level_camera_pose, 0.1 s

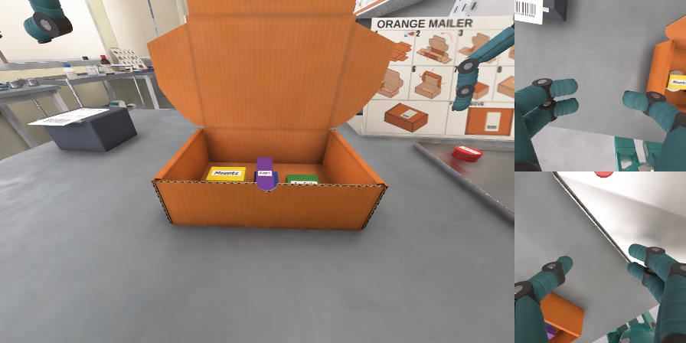R 348 59 251, 1 100 0, 67 -1 -74, 63, tips 0 -41 146, 12 39 147, -12 39 147. L -247 -11 220, -3 97 26, 100 3 1, 45, tips 0 32 130, 12 -30 130, -12 -30 130. Base. Head 0 34. Camera 188, 0 57 83, 100 0 0
R587515313501600500567499426063t500500500i500500500m500500500 L438497305497597526600503501045t500500500i500500500m500500500 B500500500 E500500

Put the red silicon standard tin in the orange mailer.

R596515321501600500578499437063t500499500 Lt500501499 E501500
